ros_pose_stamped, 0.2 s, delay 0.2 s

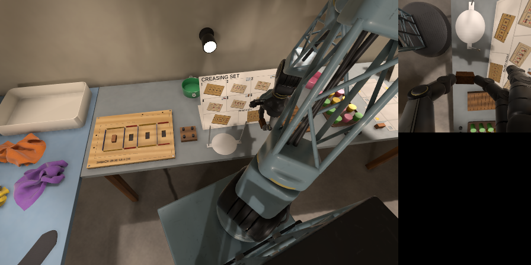R 356 -315 227, 6 1 -100, 95 -31 5, 37, tips 0 -30 175, 30 100 175, 0 30 177, -30 100 175. Base. Head -25 56. Camera 4 173 923, 50 -24 -83, -42 -91 0
pose: {position: {x: 0.3560, y: -0.3148, z: 0.2267}, orientation: {x: 0.809, y: 0.587, z: 0.027, w: 0.014}}
gripper: {position: 0.0372}
thumb: {thumb_x: 0.0000, thumb_y: -0.0304, thumb_z: 0.1752}
index: {index_x: 0.0303, index_y: 0.0999, index_z: 0.1747}
middle: {middle_x: 0.0000, middle_y: 0.0301, middle_z: 0.1773}
ring: {ring_x: -0.0303, ring_y: 0.0999, ring_z: 0.1745}
base: {forward: 0.0000, left: 0.0000, turn_left: 0.000}
head: {pan: -0.438, tilt: 0.983}

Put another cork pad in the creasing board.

pose: {position: {x: 0.3875, y: -0.2231, z: 0.2741}, orientation: {x: 0.808, y: 0.588, z: 0.045, w: 0.006}}
gripper: {position: 0.0227}
thumb: {thumb_x: 0.0000, thumb_y: -0.0069, thumb_z: 0.1673}
index: {index_x: 0.0303, index_y: 0.0995, index_z: 0.1748}
middle: {middle_x: 0.0000, middle_y: -0.0041, middle_z: 0.1629}
ring: {ring_x: -0.0303, ring_y: 0.0996, ring_z: 0.1747}
